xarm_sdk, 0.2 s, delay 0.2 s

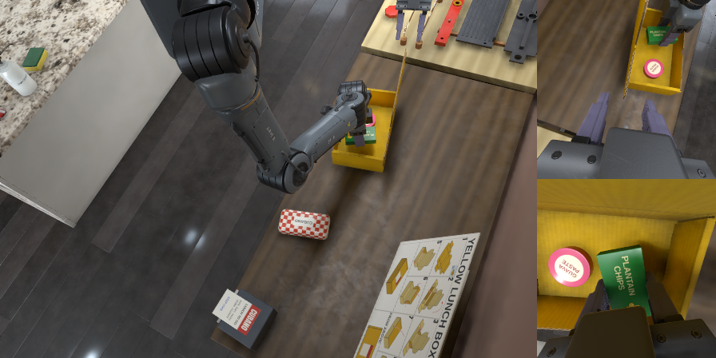R 300 -13 873, 11 -1 -99, 0 -100 1, 50. L 455 214 1043, -13 -58 -80, -97 25 -2, 47. Base. Camera 230 -734 2015, -17 45 -88, 98 3 -17
right.set_servo_cartesian([299.9, -12.9, 872.7, 179.7, -6.1, 0.0])
right.set_gripper_position(453)
left.set_servo_cartesian([454.6, 213.8, 1043.2, -178.6, -36.8, -105.1])
left.set_gripper_position(429)
base.move(0.0, 0.0, 0.0)

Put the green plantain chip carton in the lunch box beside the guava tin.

right.set_servo_cartesian([300.8, -13.3, 821.0, 179.7, -6.0, -0.1])
right.set_gripper_position(561)
left.set_servo_cartesian([454.4, 213.8, 1043.3, -178.6, -36.8, -105.1])
base.move(0.1, 0.0, 0.0)
